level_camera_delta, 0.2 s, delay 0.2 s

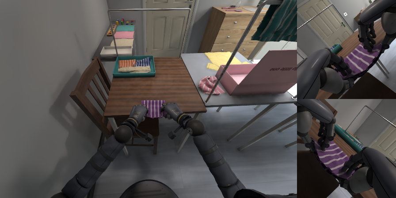R 88 559 394, -27 85 45, -44 -53 72, 14, tips 15 32 124, 21 60 126, 4 61 125, -13 59 122, -27 61 109. L -18 559 385, 20 84 50, -31 54 -78, 12, tips 15 -33 125, 21 -59 126, 4 -60 126, -13 -59 122, -27 -62 109. Base. Head -4 48. Camera 1348, 0 74 67, 100 0 0

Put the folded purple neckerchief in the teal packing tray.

R499498499497500498486t499507500i500491500m501491500r500493500l500493500 L501498500496500502488t501486496i500510497m500507498r500508500l499510500 B500500500
